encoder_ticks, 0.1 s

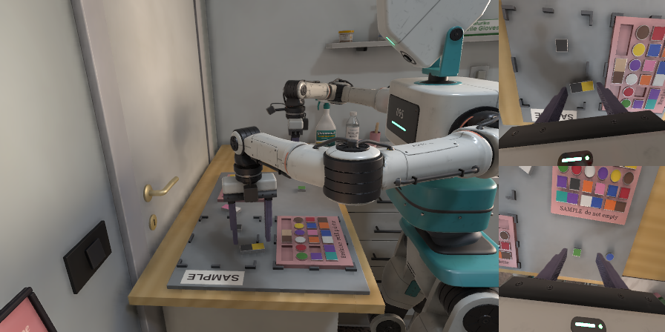R joints 90 61 -80 117 94 -99 56, 399 -270 118, 0 0 -100, 0 -100 0, 72. L joints 89 25 -92 81 -90 88 -23, 526 120 53, 0 0 -100, -98 -20 0, 73. Torso joints 383. Base. Camera 446 829 509, 10 -93 -34, -99 -9 -5
3074,2747,1133,3379,3122,926,2684,72,3064,2338,1006,2967,1021,3047,1784,73,383,0,0,2048

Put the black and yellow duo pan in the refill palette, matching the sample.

3074,2746,1132,3378,3122,925,2684,72,3055,2340,1001,2968,1014,3037,1788,73,383,0,0,2048
